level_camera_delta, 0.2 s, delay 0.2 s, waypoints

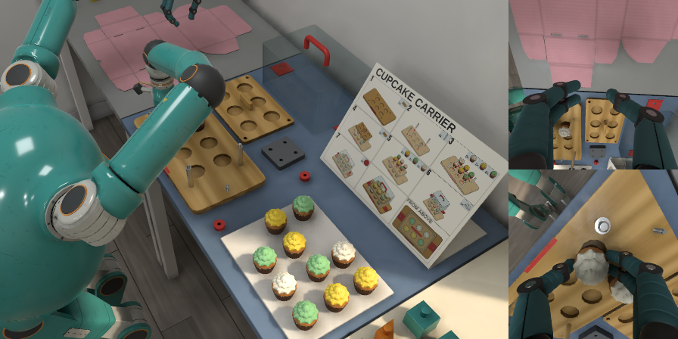R -246 981 1098, -1 100 1, 16 0 99, 41, tips 0 -33 145, 12 25 146, -12 25 146. L -224 843 1431, -1 100 0, 86 1 52, 37, tips 0 28 146, 12 -26 147, -12 -26 147. Base. Camera 1044, -1 73 69, 100 1 0

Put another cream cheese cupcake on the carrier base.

R498516504500500500485t500504499i500496499m500498500 L500499500t500500500i500500500m500500500 B500500500
